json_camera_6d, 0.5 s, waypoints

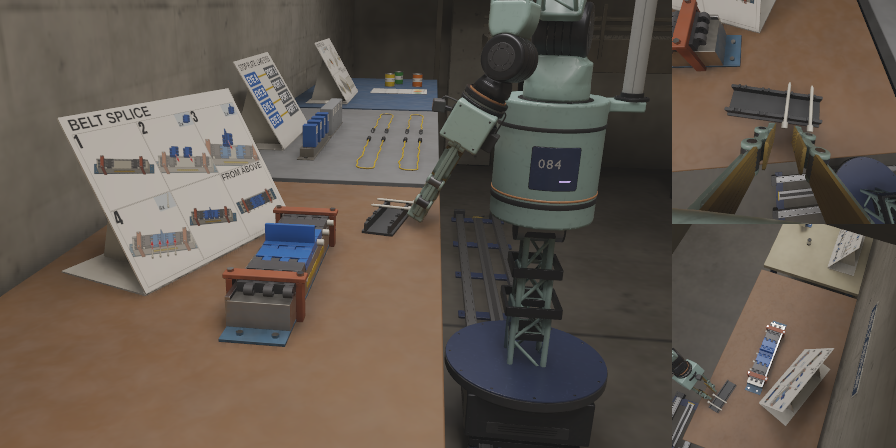R 178 -37 1342, -42 79 43, 34 -31 89, 32. Base. Camera 433, 0 -95 -32
{"arm": {"position": [0.178, -0.037, 1.342], "rotation": [-0.840, -0.524, 0.138, 0.337, -0.307, 0.890], "gripper": 0.032}, "base": [0.000, 0.000, 0.000]}

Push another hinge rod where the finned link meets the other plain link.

{"arm": {"position": [0.178, -0.037, 1.341], "rotation": [-0.841, -0.524, 0.137, 0.336, -0.306, 0.891], "gripper": 0.000}, "base": [0.000, 0.000, 0.000]}
